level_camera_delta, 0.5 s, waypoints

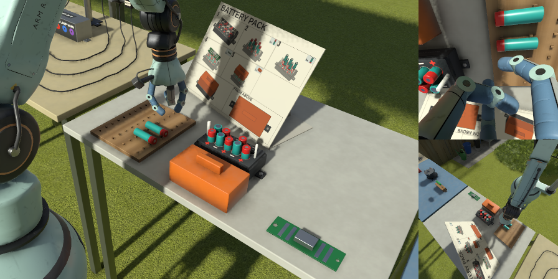R -67 564 866, 10 99 -5, -28 8 96, 34, tips 0 28 102, 20 12 146, -20 11 147. Base. Camera 662, 4 60 80, 100 -6 0

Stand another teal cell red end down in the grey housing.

R450516528449439475501t500500500i501500499m499500499 B500500500
